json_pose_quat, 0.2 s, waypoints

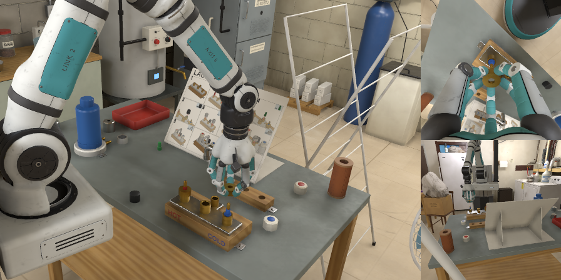R 509 -60 1016, 2 0 -100, 4 100 0, 30, tips 0 -22 147, 22 -7 147, 14 20 146, -14 19 147, -21 -6 147. Base. Camera -124 -728 1609, 57 69 -45, 79 -61 6
{"arm": {"position": [0.509, -0.060, 1.016], "rotation": [0.009, 0.022, 1.000, 0.001], "gripper": 0.030, "thumb": [0.000, -0.022, 0.147], "index": [0.022, -0.007, 0.147], "middle": [0.014, 0.020, 0.146], "ring": [-0.014, 0.019, 0.147], "little": [-0.021, -0.006, 0.147]}, "base": [0.000, 0.000, 0.000]}

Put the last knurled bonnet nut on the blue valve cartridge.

{"arm": {"position": [0.509, -0.060, 0.998], "rotation": [0.004, 0.019, 1.000, -0.001], "gripper": 0.015, "thumb": [0.000, -0.010, 0.141], "index": [0.007, -0.001, 0.139], "middle": [0.004, 0.007, 0.138], "ring": [-0.004, 0.005, 0.138], "little": [-0.005, 0.000, 0.138]}}
